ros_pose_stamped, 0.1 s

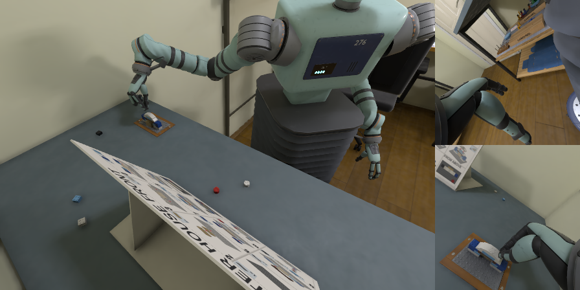R 7 -617 872, 17 16 -97, 68 -74 -1, 0, tips 12 35 105, 14 43 105, 6 36 59. L 174 250 571, -1 0 -100, -100 0 1, 81, tips 13 10 103, 18 -89 104, 3 -90 105. Base. Camera 691 -419 1286, -73 6 -68, 12 99 -4
right_pose: {position: {x: 0.0072, y: -0.6169, z: 0.8723}, orientation: {x: -0.925, y: -0.360, z: -0.108, w: 0.047}}
right_gripper: {position: 0.0000}
right_thumb: {thumb_x: 0.0121, thumb_y: 0.0347, thumb_z: 0.1048}
right_index: {index_x: 0.0140, index_y: 0.0426, index_z: 0.1053}
right_middle: {middle_x: 0.0055, middle_y: 0.0364, middle_z: 0.0588}
left_pose: {position: {x: 0.1736, y: 0.2503, z: 0.5711}, orientation: {x: 0.707, y: -0.707, z: -0.003, w: 0.001}}
left_gripper: {position: 0.0806}
left_thumb: {thumb_x: 0.0127, thumb_y: 0.0103, thumb_z: 0.1033}
left_index: {index_x: 0.0178, index_y: -0.0890, index_z: 0.1043}
left_middle: {middle_x: 0.0035, middle_y: -0.0895, middle_z: 0.1053}
base: {forward: 0.0000, left: 0.0000, turn_left: 0.000}

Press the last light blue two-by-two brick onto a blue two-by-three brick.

right_pose: {position: {x: 0.0087, y: -0.6161, z: 0.8786}, orientation: {x: -0.931, y: -0.362, z: -0.046, w: 0.020}}
right_thumb: {thumb_x: 0.0131, thumb_y: 0.0381, thumb_z: 0.1033}
right_index: {index_x: 0.0145, index_y: 0.0391, index_z: 0.1038}
right_middle: {middle_x: 0.0055, middle_y: 0.0363, middle_z: 0.0574}
left_pose: {position: {x: 0.1738, y: 0.2502, z: 0.5706}, orientation: {x: 0.707, y: -0.707, z: -0.003, w: 0.001}}
base: {forward: -0.0001, left: -0.0002, turn_left: 0.000}
